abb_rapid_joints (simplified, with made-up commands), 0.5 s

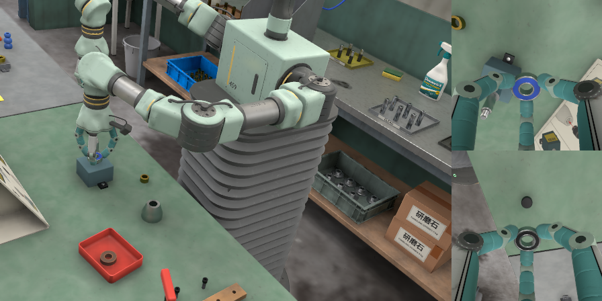R joints 120 55 -116 113 -106 99 -121, 442 -296 177, 0 0 -100, 81 -58 0, 26, tips 0 -20 146, 19 11 146, -18 10 146. L joints 90 9 -83 77 -132 119 88, 543 -2 130, 0 0 -100, 50 87 0, 31, tips 0 23 146, 21 -13 146, -20 -12 145. Torso joints 335. Base. Camera 942 969 874, -54 -64 -54, -82 55 18
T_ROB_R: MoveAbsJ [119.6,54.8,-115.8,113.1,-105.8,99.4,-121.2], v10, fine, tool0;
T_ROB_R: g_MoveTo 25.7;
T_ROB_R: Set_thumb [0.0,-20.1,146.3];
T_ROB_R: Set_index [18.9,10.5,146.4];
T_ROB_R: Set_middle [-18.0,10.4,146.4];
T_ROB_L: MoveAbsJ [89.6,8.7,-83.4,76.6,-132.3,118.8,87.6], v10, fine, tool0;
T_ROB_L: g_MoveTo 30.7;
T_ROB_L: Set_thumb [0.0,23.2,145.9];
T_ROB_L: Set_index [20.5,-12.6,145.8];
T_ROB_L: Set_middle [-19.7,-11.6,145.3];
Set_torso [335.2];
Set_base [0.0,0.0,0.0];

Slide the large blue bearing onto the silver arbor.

T_ROB_R: MoveAbsJ [119.6,54.7,-115.8,113.1,-105.8,99.4,-121.0], v10, fine, tool0;
T_ROB_R: g_MoveTo 11.0;
T_ROB_R: Set_thumb [-1.0,1.5,134.5];
T_ROB_R: Set_index [-3.6,-4.2,133.1];
T_ROB_R: Set_middle [6.6,-6.0,130.4];
T_ROB_L: MoveAbsJ [91.9,0.2,-82.3,74.3,-131.6,120.8,93.0], v200, fine, tool0;
T_ROB_L: g_MoveTo 15.6;
T_ROB_L: Set_thumb [0.0,4.5,137.1];
T_ROB_L: Set_index [-3.6,1.2,131.5];
T_ROB_L: Set_middle [3.3,1.3,132.4];
Set_base [-0.1,0.1,0.0];
